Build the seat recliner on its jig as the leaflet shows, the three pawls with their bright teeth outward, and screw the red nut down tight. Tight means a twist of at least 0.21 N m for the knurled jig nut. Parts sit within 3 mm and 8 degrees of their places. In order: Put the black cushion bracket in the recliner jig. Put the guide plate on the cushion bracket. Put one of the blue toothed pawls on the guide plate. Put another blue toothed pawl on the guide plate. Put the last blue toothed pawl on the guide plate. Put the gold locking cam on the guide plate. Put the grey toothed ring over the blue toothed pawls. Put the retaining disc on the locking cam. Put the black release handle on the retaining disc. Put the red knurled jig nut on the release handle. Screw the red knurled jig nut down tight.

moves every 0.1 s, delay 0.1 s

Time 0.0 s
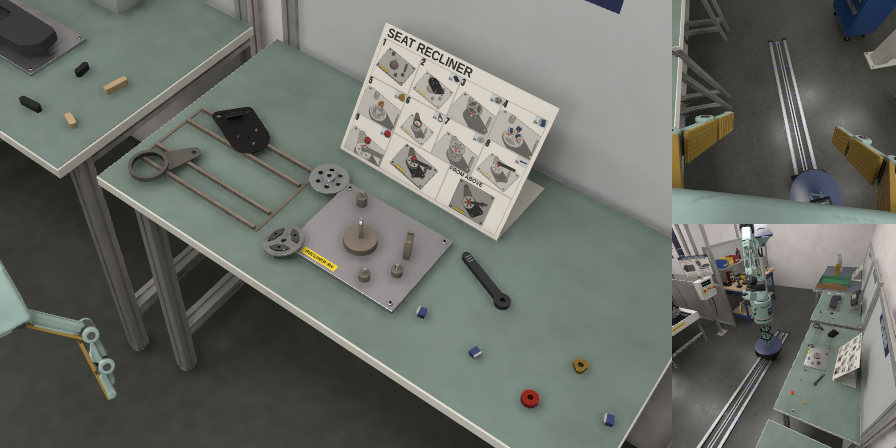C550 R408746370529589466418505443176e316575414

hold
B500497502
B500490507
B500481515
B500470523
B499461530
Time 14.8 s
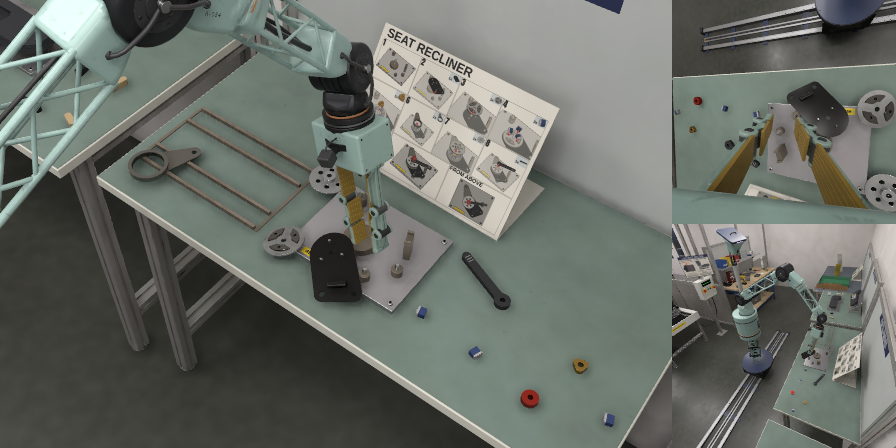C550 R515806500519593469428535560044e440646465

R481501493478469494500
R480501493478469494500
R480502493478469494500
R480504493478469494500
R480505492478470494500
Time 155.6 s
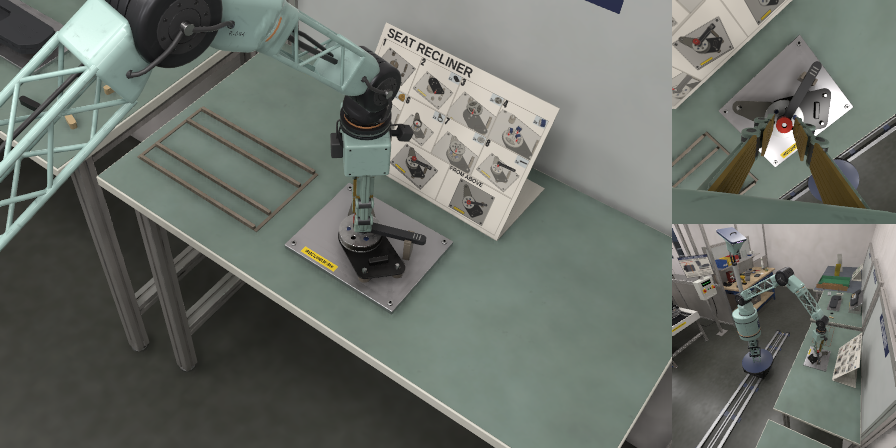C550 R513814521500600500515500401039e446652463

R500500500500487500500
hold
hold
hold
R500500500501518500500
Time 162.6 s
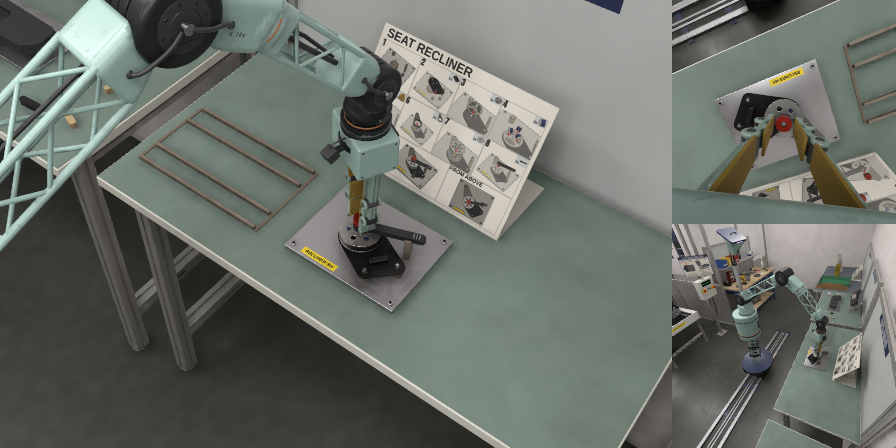C550 R513814521500600500453500589039e446652463

R500500500500461500480
R500500500500475500500
R500500500500490500500
hold
hold
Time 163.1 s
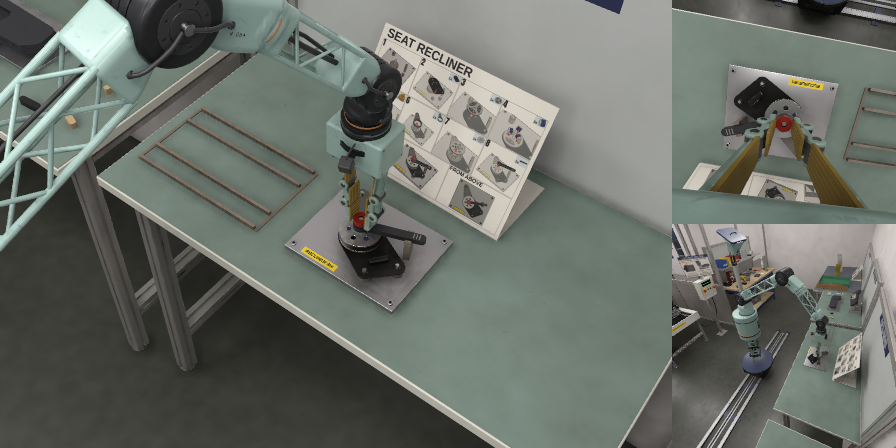C550 R513814521500600500419500558031e447652463

hold
R500500500500518500500
R500500500500534500500
R500500500500541500500
R500500500500541500500
R500500500500540500500
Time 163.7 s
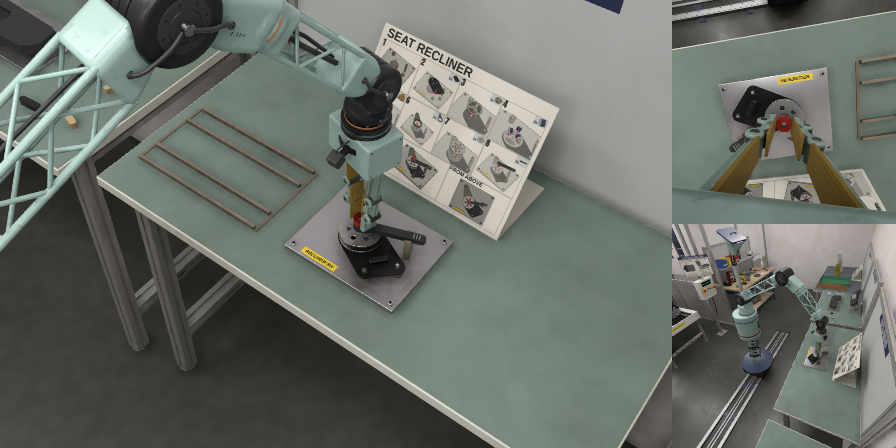C550 R513815521500600500448500585030e447652463

R500500500500540500500
R500500500500541500500
R500500500500541500500
R500500501499541500500
R500500501499540500500
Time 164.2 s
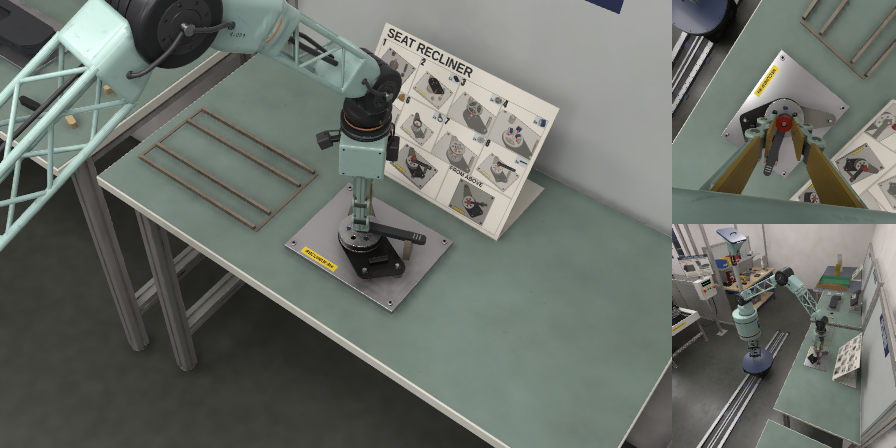C550 R513815521500600500520500598030e447651462

R500500501500535500500
R500500501501525500500
R500500501501518500500
R500500501500515500500
R500500501500515500500
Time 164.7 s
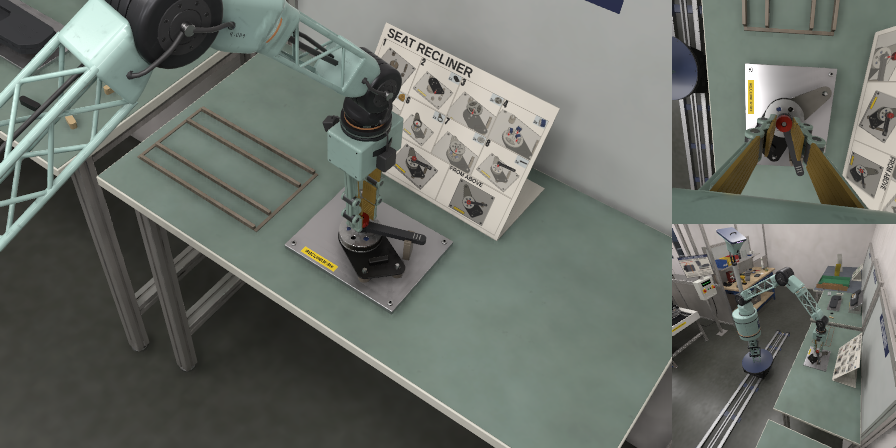C550 R513815521500600500569500572030e447652463

R500500501500516500500
R500500501501516500500
R500500501501516500500
R500500501500513500500
R501500501500509500500
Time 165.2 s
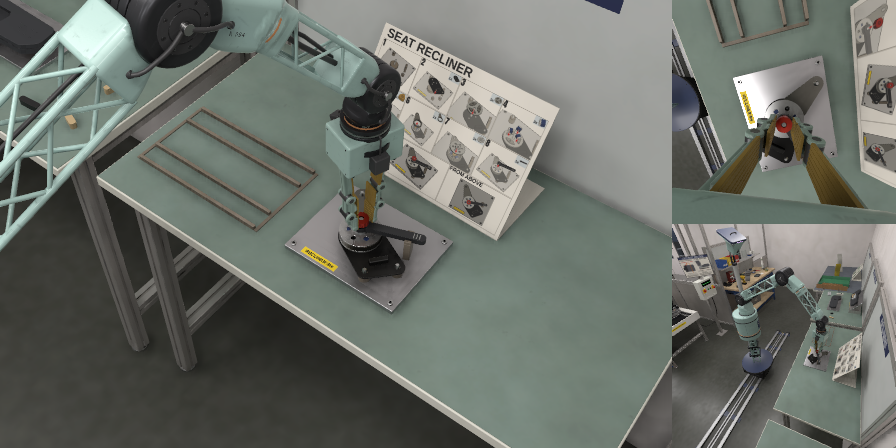C550 R513815521500600500587500550030e446651463

R501500501500506500500
R501500500500506500500
R501500500500506500500
R500500500500506499500
R500500500500505499500
